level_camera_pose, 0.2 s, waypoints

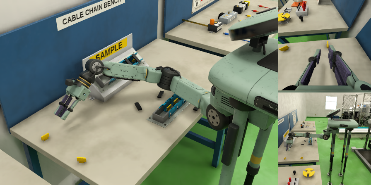R -326 834 1077, -54 62 -57, -73 0 69, 24. Base. Camera 930, 0 56 83, 100 0 0
R419709519446562443427500569024 B500500500

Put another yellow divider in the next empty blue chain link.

R419708519446562443427500569024 B506527500
